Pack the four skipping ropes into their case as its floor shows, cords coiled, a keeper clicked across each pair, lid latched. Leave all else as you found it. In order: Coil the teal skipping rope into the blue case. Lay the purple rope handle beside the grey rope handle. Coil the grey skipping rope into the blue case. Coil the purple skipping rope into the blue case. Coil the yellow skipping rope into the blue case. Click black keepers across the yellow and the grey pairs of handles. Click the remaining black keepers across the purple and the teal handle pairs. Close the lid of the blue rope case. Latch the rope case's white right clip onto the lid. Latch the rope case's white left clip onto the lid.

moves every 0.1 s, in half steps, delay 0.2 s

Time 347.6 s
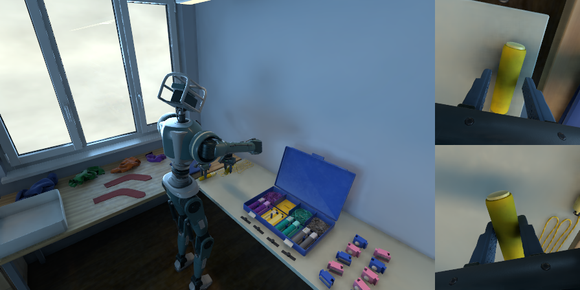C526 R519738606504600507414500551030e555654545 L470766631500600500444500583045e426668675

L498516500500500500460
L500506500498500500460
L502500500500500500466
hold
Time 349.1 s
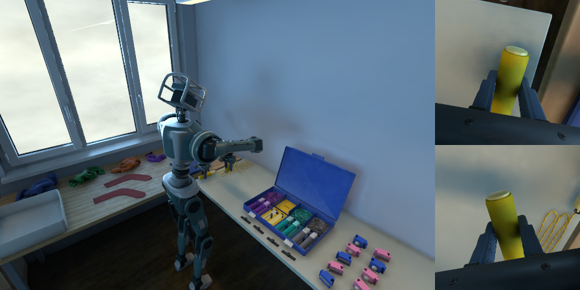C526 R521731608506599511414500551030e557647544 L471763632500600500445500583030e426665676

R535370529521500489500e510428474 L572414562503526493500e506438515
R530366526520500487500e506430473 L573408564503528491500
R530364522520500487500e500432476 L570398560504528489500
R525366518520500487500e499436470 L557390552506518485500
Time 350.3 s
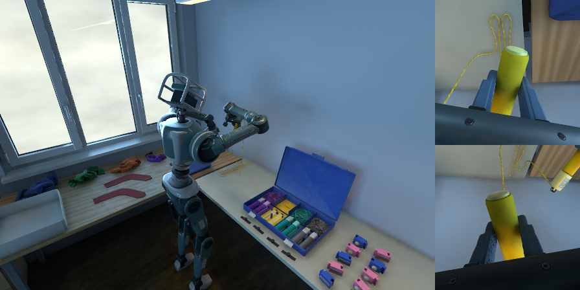C526 R537644620534577554415501553030e555606525 L500691659534594509473500596030e410631680

R519358505522504484500e479456483 L514362512506498475500e472470492
R519362505524504484500e476460488 L514366510506498475500e478472491
R521360505524504482500e474462490 L512364512508498474500e485472492
R521358503524506482500e475462494 L512362512508498474500e491472491
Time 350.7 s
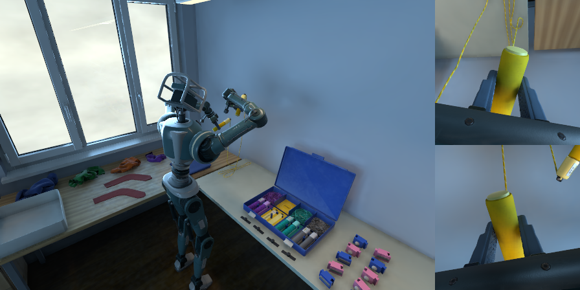C526 R540613621543563565416501555030e550597522 L502661662551585515472500596030e404624679

R522360501524506484500e475464496 L512364512508498474500e495470493
R529362493526504482500e478470491 L512364514508498474500e501470492
R538362484526504482500e479476485 L510362515508498474500e505470491
R548370470526506482500e486482478 L511362517508496472500e509468491
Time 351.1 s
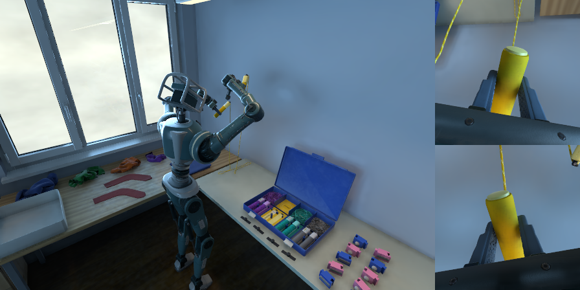C526 R545582621552545573418501558030e545589520 L505632664565573520471500596030e403618677

R558376457524508482500e492488473 L511360519508494472500e513464490
R568392439518510485500e493490469 L511362521510494474500e517462489
R572406426513514490500e493492467 L509364521510496474500e518462487
R578420417509514493500e497496464 L508360523510496472500e518462487
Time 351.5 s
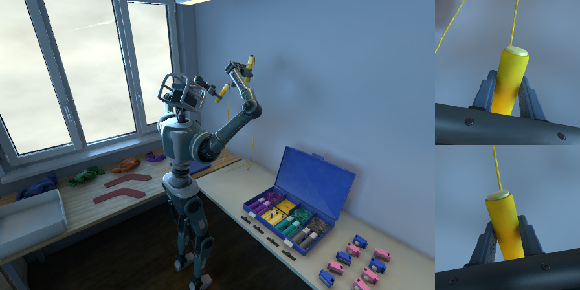C526 R556555614560525576421501562030e542586515 L507601668577558526468500595030e405610675

R581432411507514493500e500502464 L506362527512494472500e520464485
R586440404507514493500e502506461 L503364534512494470500e520466485
R588446401507514493500e502508461 L498364539512492470500e518466483
R586450402507512493500e503506465 L489366548510488472500e519462479
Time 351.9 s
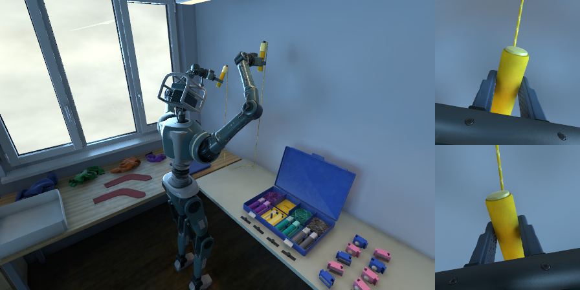C526 R576537593570516570429501570030e542586507 L508568674587536534464500593030e410602672

R584450402507512493500e500504474 L481374558511484478500e522458474
R580450405507512493500e495500483 L470382569511480482500e522458472
R576454413507512493500e493496491 L463390578509476482500e520460471
R556466433505510495500 L458402583510476484500e519462469
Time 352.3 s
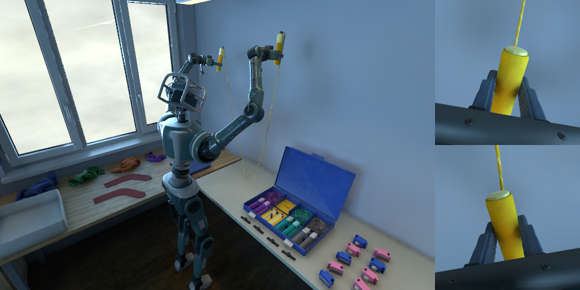C526 R593527574575510565435501576030e542586501 L505543684588520543456499590030e415593666

R536478458503506495500 L458414579510478486500e520466471
R517488481 L465436562506484489500e518472475
R505496495 L478458540503488491500
L489480522
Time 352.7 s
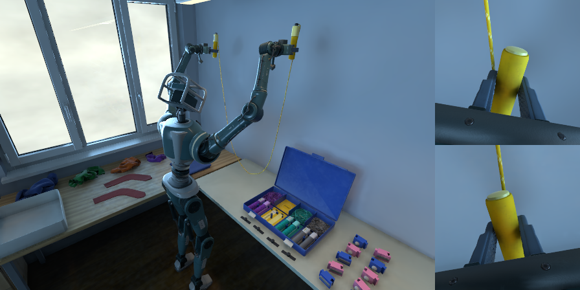C526 R604521561579505561439501579030e541585501 L496522702581507558442500581030e419585660

L497494507502498498500
hold
hold
hold
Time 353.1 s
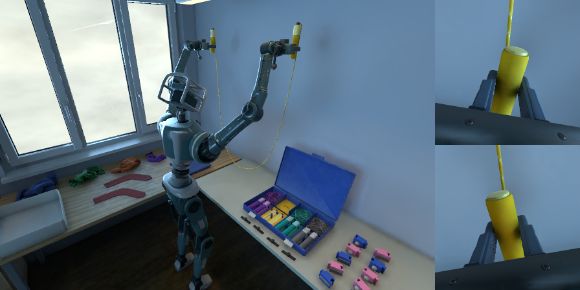C526 R604521561579505561439501579030e541585501 L495519705579505561439500579030e420584659

hold
L502500500
hold
hold
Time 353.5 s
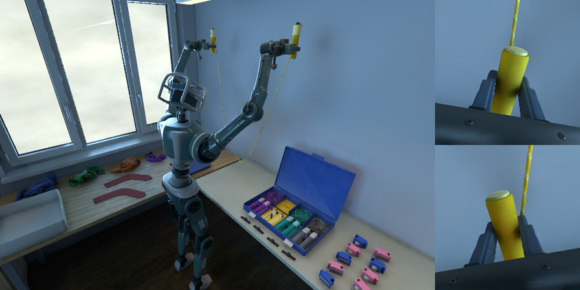C526 R604521561579505561439501579030e541585501 L495519705579505561439500579030e420584659

hold
hold
hold
hold
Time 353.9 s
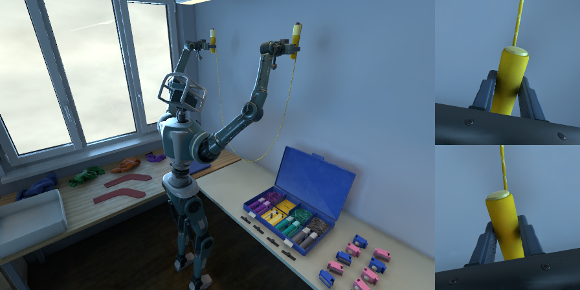C526 R604521561579505561439501579030e541585501 L495519705579505561439500579030e420584659

hold
B500498500
B500495500
B500492500
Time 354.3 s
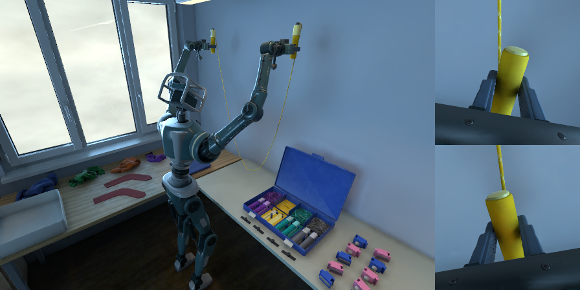C526 R604521561579505561439501579030e541585501 L495519705579505561439500580030e421584658

B500489500
B500486500
B500484500
B500482500
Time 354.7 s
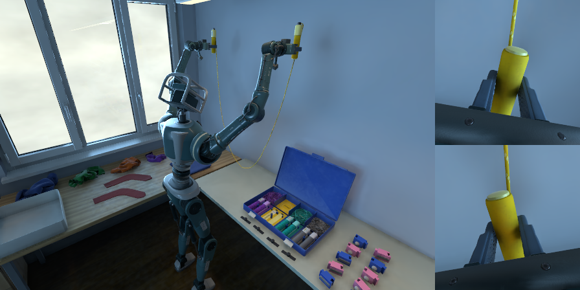C526 R607521558579505561439501579030e544585497 L498519701579505561439500580030e423584655

B499479501
B499476501
B500473500
B500472500
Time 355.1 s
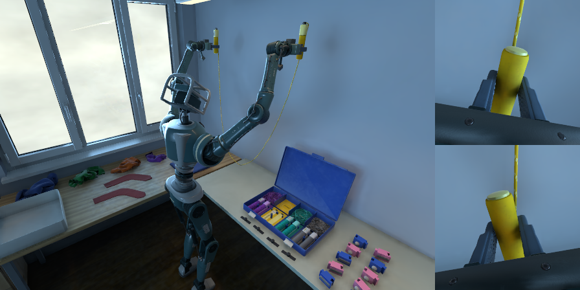C526 R612521551579505561439501579030e549585490 L502519694579505561439500579030e428584647

B500470501
B499468501
B499466500
B500465500
